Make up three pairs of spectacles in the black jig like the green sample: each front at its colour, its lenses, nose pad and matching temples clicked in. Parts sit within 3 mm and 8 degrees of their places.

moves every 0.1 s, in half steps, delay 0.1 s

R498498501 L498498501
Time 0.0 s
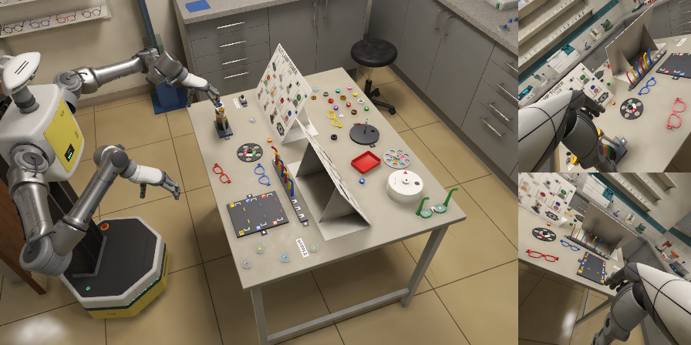C548 R400768468500600500600500504104t509490633i525612635m507613635r489613631e338739391 L426766588500600500400500496104t509510633i525388635m506387635r489387631e357752657

R498492501 L498494501
R498480501e504486502 L498482501e502484499
R497464500e504470502 L497464502e502468499
R496450501e504460502 L496448501e503458498
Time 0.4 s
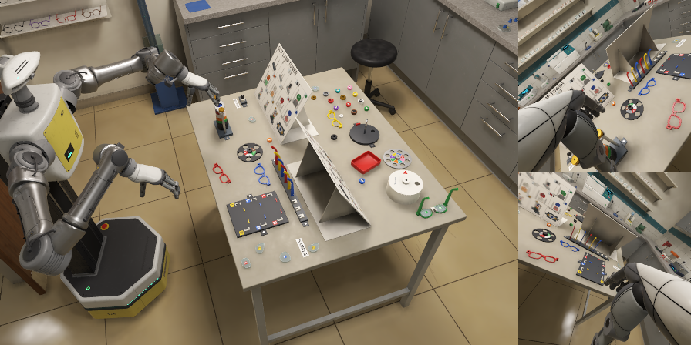C548 R400765468500600500600500504104t509490633i525612635m507613635r489613631e338738391 L426764588500600500400500496104t509510633i525388635m506387635r489387631e357750656

R496454501e505462504 L496452501e502462496
R498456501e504462502 L498456501e502460496
R498454501e504458502 L498456501e502456499
R498458501e504462502 L498458501e502460499
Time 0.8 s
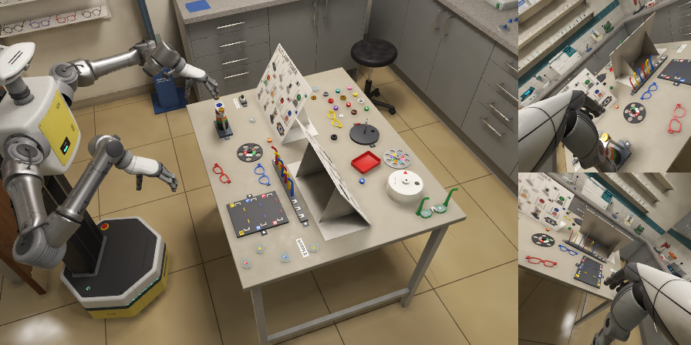C548 R400755468500600500600500504104t509490633i525612635m507613635r489613631e338729391 L426754588500600500400500496104t509510633i525388635m506387635r489387631e357741656

R497462502e504466502 L497460502e502464499
R497464502e504470502 L497464502e500468497
R496462501e503466500 L496464501e500466497
R497468500e500466500 L497470500e499466498
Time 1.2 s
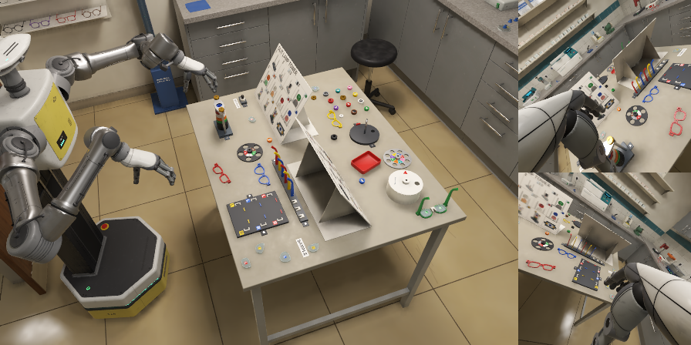C548 R400748468500600500600500504104t509490633i525612635m507613635r489613631e338721391 L426746588500600500400500496104t509510633i525388635m506387635r489387631e357733656

R498482501e502480499 L498482501
hold
hold
hold
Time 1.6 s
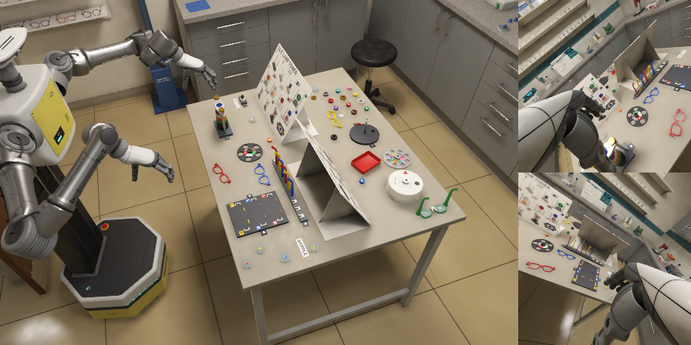C548 R400745468500600500600500504104t509490633i525612635m507613635r489613631e338716391 L426744588500600500400500496104t509510633i525388635m506387635r489387631e357729656

hold
hold
Li499500500m500504500
Li497500500m499525496r499517501
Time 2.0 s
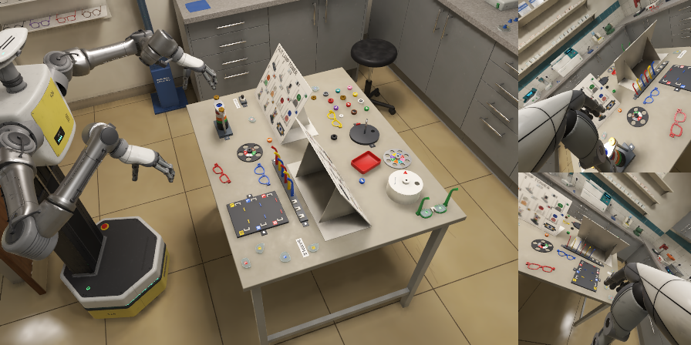C548 R400745468500600500600500504104t509490633i525612635m507613635r489613631e338716391 L426743588500600500400500496104t509510633i525388635m506387635r489387631e357729656

Li494500500m499554477r499546491
Li493500500m500557458r500566460
Lm501536454r501550443
Lm501514471r502523452
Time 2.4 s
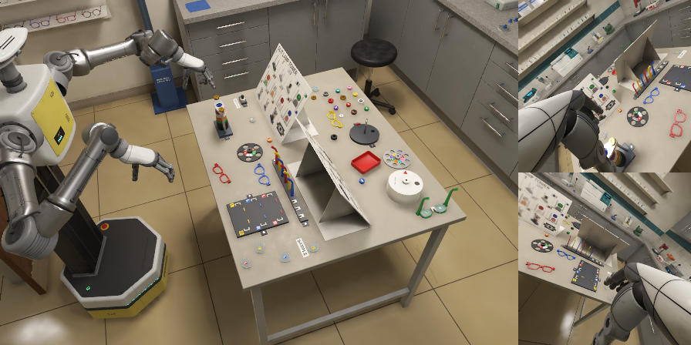C548 R400745468500600500600500504104t509490633i525612635m507613635r489613631e338716391 L426743588500600500400500496077t509510633i518388634m505446604r488447608e357729656

hold
Lm500502493r500500493
hold
Ri499500500m500496500
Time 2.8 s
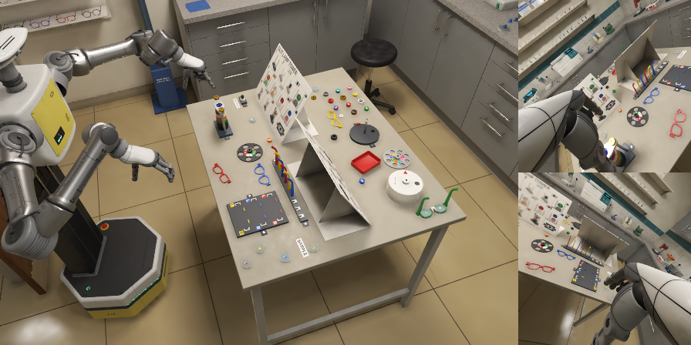C548 R400745468500600500600500504104t509490633i525612635m507613635r489613631e338716391 L426743588500600500400500496073t509510633i517389635m506453584r489457573e357729656

Ri497500500m499475496r499483501 Lr500500499
Ri494500500m499446477r499454491
Ri493500499m500443458r500434460
Rm501463454r501449443
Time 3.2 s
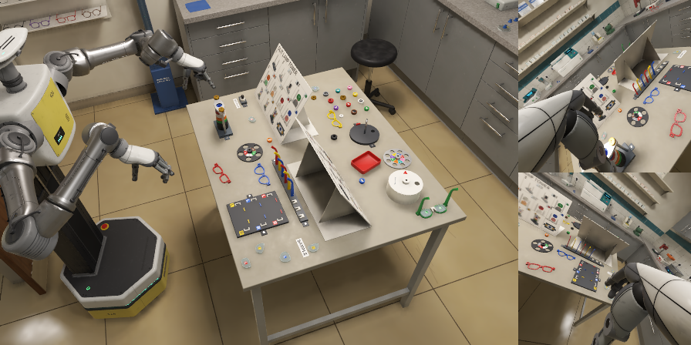C548 R400745468500600500600500504086t509490633i521612635m506572623r488580628e338716391 L426743588500600500400500496073t509510633i517389635m506453580r489457571e357729656

Rm501486471r502477451
Rm501496488r501497476
Rm500499493
hold
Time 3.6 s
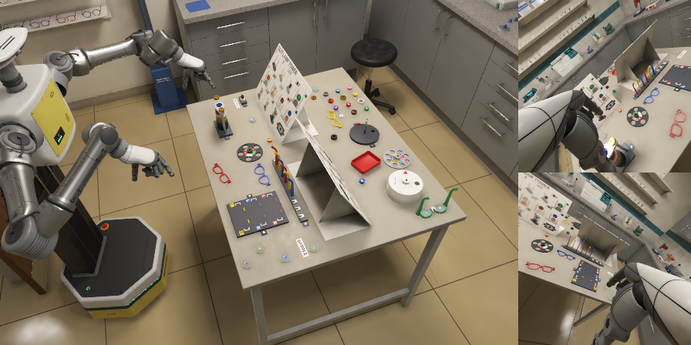C548 R400745468500600500600500504074t509490633i517612634m507547585r489543573e338716391 L426743588500600500400500496073t509510633i517389635m506453580r489457571e357729656

L497500502
L495510506500504497500e488494514
L491528519502510496500e472490530
L482550533504518495500e450484551
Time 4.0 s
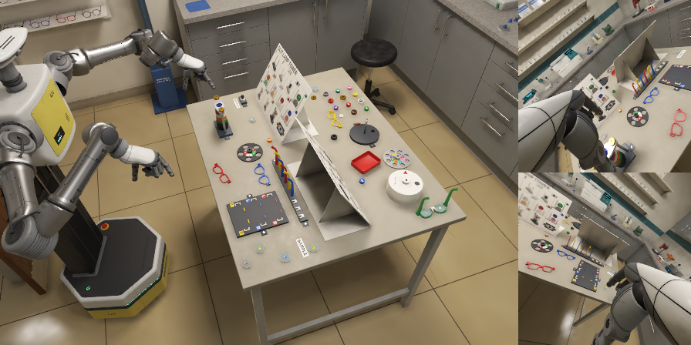C548 R400745468500600500600500504074t509490633i517612634m507547580r489543572e338716391 L426745589501600501400501498073t509510633i517389635m506453580r489457571e356728658

L468570545503526498500e429476566
L453584554502530499500e412464573
L438588557498530501500e402454573
L430582553497528502500e403454563
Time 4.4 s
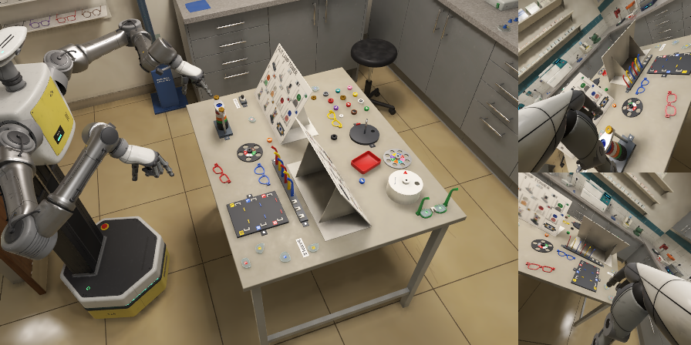C548 R400744468500600500600500504074t509490633i517612634m507547580r489543572e338715391 L419760598503600504401502516073t509510633i517389635m506453580r489457571e342723670

L433564544494522505500e420462546
L445544530494516505500e439470529
L466526517e467484516
hold
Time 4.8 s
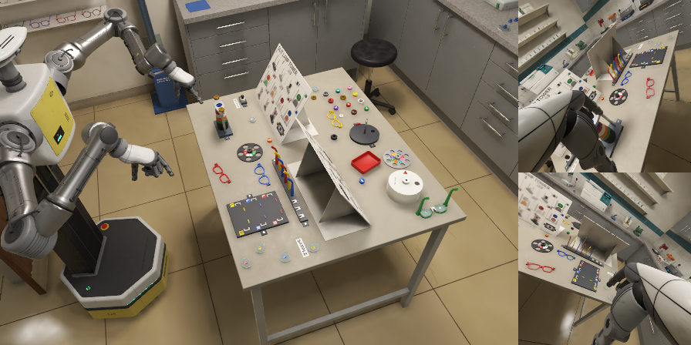C548 R400744469500600500600500504074t509490633i517612634m507547580r489543572e338716391 L407773606501600500405500530073t509510633i517389635m506453580r489457571e325715681

hold
hold
L497498500
hold
hold
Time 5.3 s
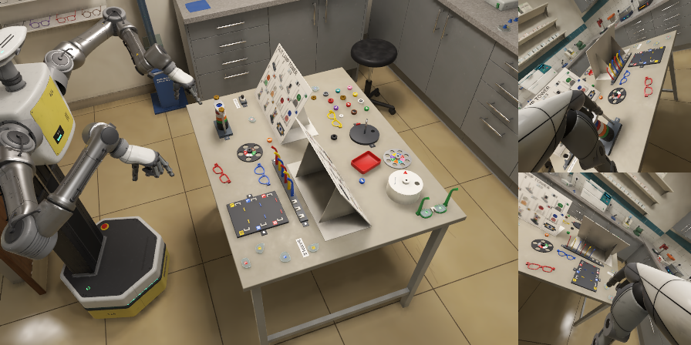C548 R400745468500600500600500504074t509490633i517612634m507547580r489543572e338715391 L406773606500600500405500530073t509510633i517389635m506453580r489457571e323714681

L494496499
L494496499
hold
hold
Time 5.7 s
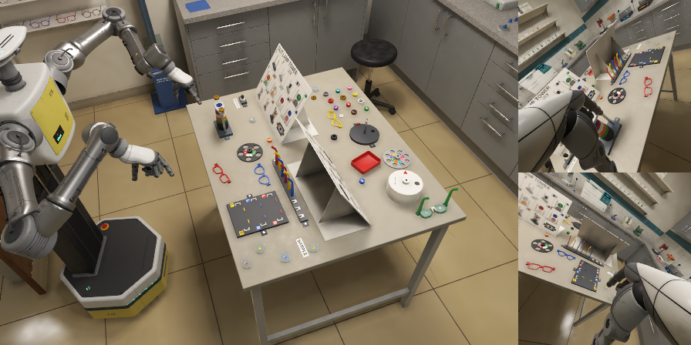C548 R400744468500600500600500504074t509490633i517612634m507547580r489543572e338715391 L406773606500600500405500530073t509510633i517389635m506453580r489457571e323714681

hold
R497498502502500499500
R493500507506500501500
R490502517514502502500e498502501
R487502527521504502500e494498499
R483502537528506504500e494492495
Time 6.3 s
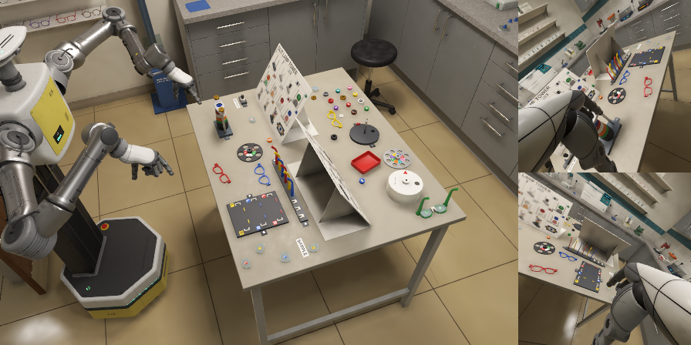C548 R399745471499600505600501504074t509490633i517612634m507547580r489543572e338716391 L406773606500600500405500530073t509510633i517389635m506453580r489457571e323714681

R477502546536508509500e489490495
R471498556547512513500e485490493
R469492562555516517500e480488490
R464486566562520521500e473482487
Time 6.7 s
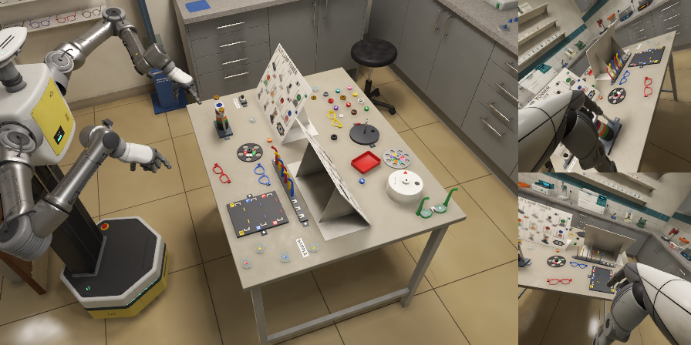C548 R395745481494595529600506498074t509490633i517612634m507547580r489543572e335713389 L406773606500600500405500530073t509510633i517389635m506453580r489457571e323714681

R462476567570524528500e472482488
R464464566577530535500e469480488
R469450559583536543500e467478489
R476442552586540551500e468484486
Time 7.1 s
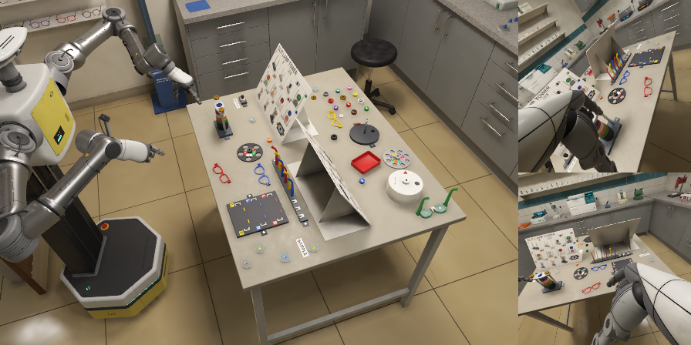C548 R388741495487574566596525490074t509490633i517612634m507547580r489543572e330709387 L406773606500600500405500530073t509510633i517389635m506453580r489457571e323714681

R484438543589538554500e470486489
R495444534588534553500e475494489
R510452520587534548500e484506495
R532458504589540554500e494520495
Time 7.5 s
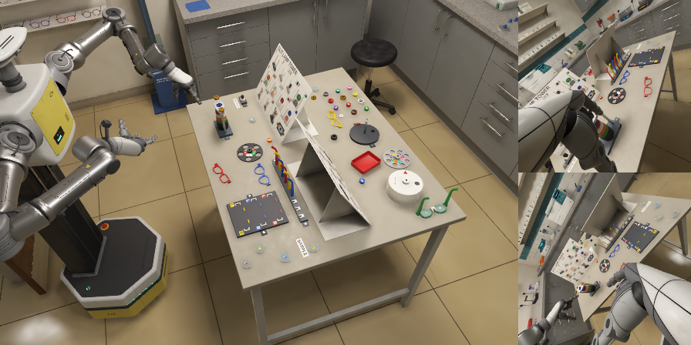C548 R384726508495512599574567496074t509490633i517612634m507547580r489543572e323705385 L406773606500600500405500530073t509510633i517389635m506453580r489457571e323714681

R563458481596552571500e503526498
R593462458602560594500
R608474441607564610500
R605494434609560616500e522516506
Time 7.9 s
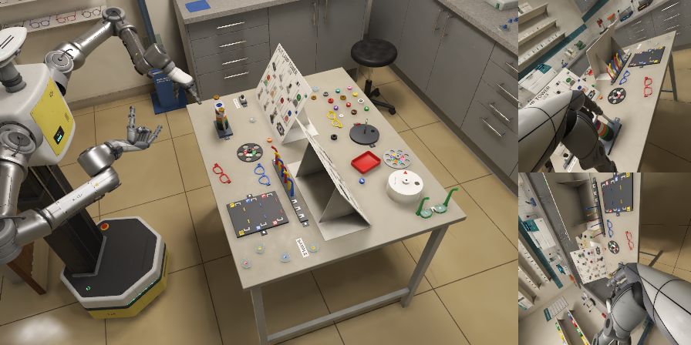C548 R399714504539457581537588530074t509490633i517612634m507547580r489543572e323709384 L406773606500600500405500530073t509510633i517389635m506453580r489457571e323714681

R594520429606558616500
R579544428606560613500
R562568433601560609500e519508506
R544584441595562604500e521506505
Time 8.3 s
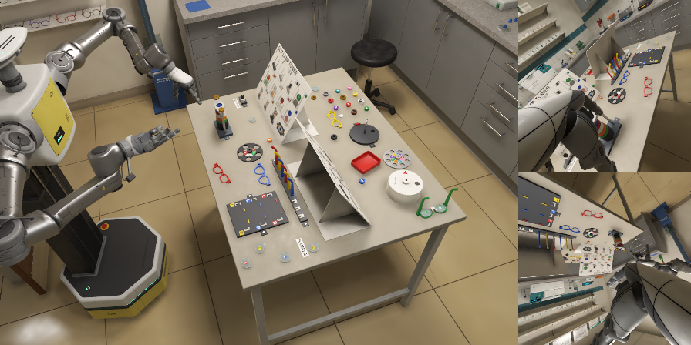C548 R420716489591469528497563578074t509490633i517612634m507547580r489543572e327711385 L406773606500600500405500530073t509510633i517389635m506453580r489457571e323714681

R525592450589562596500e521508512
R508598460584564592500e520510508
R494596467575564586500e519508509 Le506500498
R481590477565562579500e520506508
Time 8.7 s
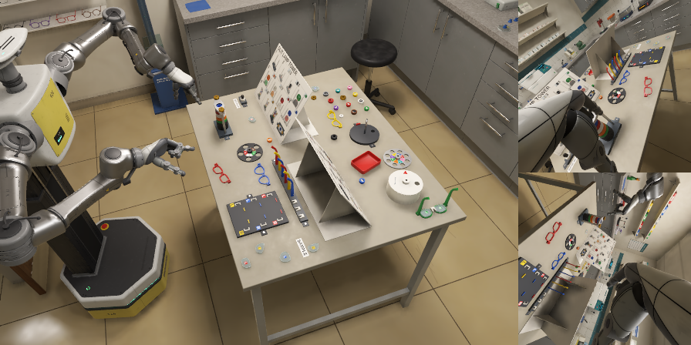C548 R428740475588545484520495598074t509490633i517612634m507547580r489543572e330713387 L406773606500600500405500530073t509510633i517389635m506453580r489457571e323714681

R471586484557560572500e517508507
R466574490550556565500
R464564494539552558500
R465552496532546551500e515498507
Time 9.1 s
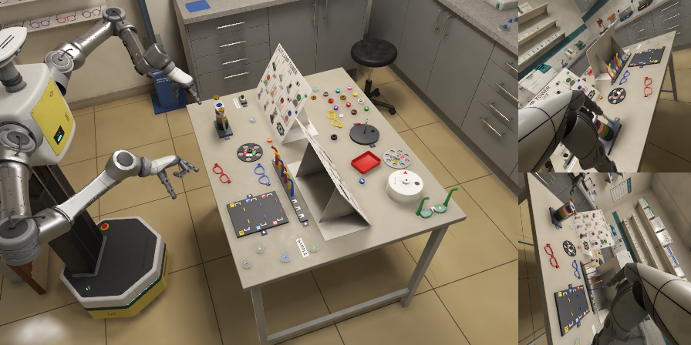C548 R422760471543589485566480573074t509490633i517612634m507547580r489543572e332714388 L406773606500600500405500530073t509510633i517389635m506453580r489457571e323714681

R466544497525540541500
R470534499517534534500
R474526502513526528500
R483516500508518519500
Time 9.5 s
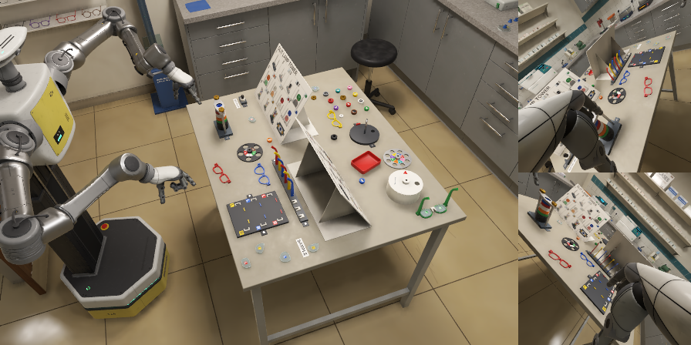C548 R414771471510599496588493546074t509490633i517612634m507547580r489543572e334715389 L406773606500600500405500530073t509510633i517389635m506453580r489457571e323714681

R489508498505512511500
hold
R496498501
hold
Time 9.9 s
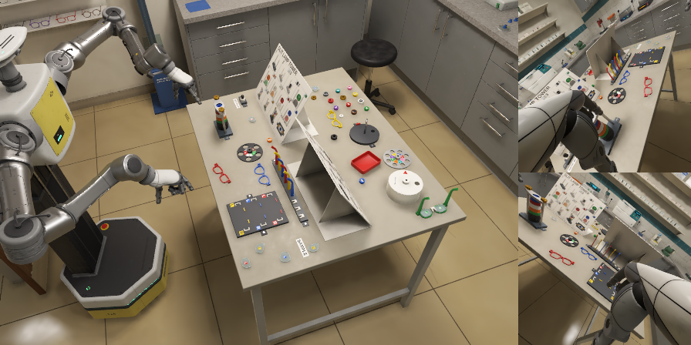C548 R411773471500600500593500537074t509490633i517612634m507547580r489543572e335715389 L406773606500600500405500530073t509510633i517389635m506453580r489457571e323714681

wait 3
R497498500
R496496498
hold
hold
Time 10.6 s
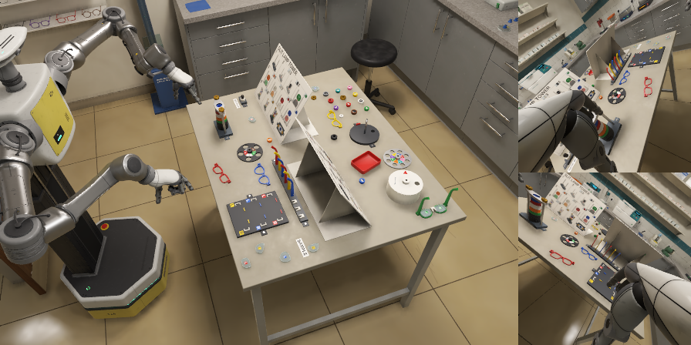C548 R411773471500600500593500538074t509490633i517612634m507547580r489543572e335715389 L406773606500600500405500530073t509510633i517389635m506453580r489457571e323714681

hold
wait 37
R508506514t500503501i499493502 Lt500497501i499501501
R519514530500498500500t501507501i499490502 Lt501493501i499505501
R536528553500494500500t502510501i500487501 Lt502490501i500508501
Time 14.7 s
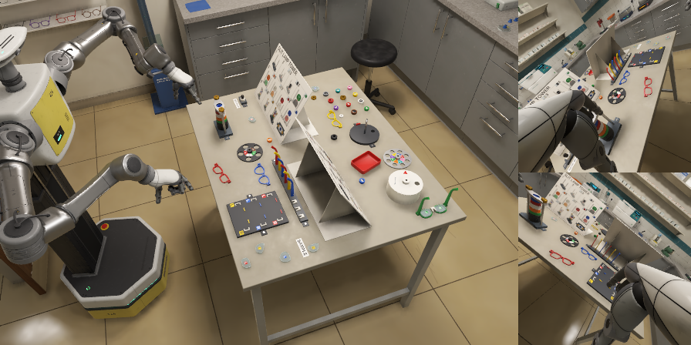C548 R411773471500600500593500538074t509490633i517612634m507547580r489543572e336715390 L406773606500600500405500530073t509510633i517389635m506453580r489457571e323714681

R549540571500492500500t502511500i500488500e579550554 Lt502489500i500510500
R558548584500492500500t501509499i500490497 Lt501491500i500511500
R561546587499494498500t502509498i500491494 Lt502491498i500510497
R558546587500494497500t502509495i500491491 Lt502491495i500510494
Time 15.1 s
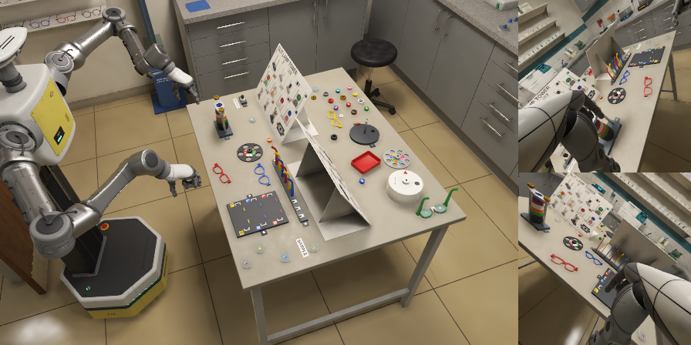C548 R421781485499600500591501542052t511503634i516595635m507547580r489543572e350725399 L406773606500600500405500530053t511497634i516402636m506453580r489457571e323714681

R558546587500492497500t502510492i500490491 Lt503490491i500510491
R558546587500492497500t503510490i501490494 Lt503490490i500509491
R561546587500492497500t502510493i501490497 L497498500t502490493i500509494
R559548585500492497500t502510496i501490499e552538593 Lt501493498i500499500
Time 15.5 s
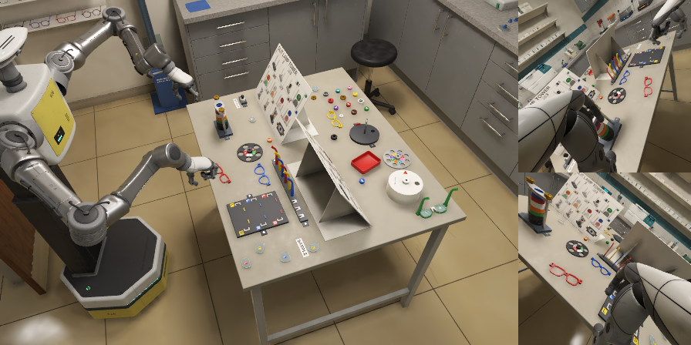C548 R434791503499600500588501547033t514516626i516582624m507547580r489543572e364736416 L406773606500600500405500530034t514484626i516415627m506453580r489457571e323714681

R561548584500492497500i500495500e549528595 Lt500496502i501505500m500500499r500500499
R555552576500494497500t501505500i501495500 Lt499506502i500502499m501500500r501500500
R546554568500496497500t500504500i500497500 Lt500503498i500503498m500500501
R528550542t501505500 Lt500500497i500501499m500500501r500500501
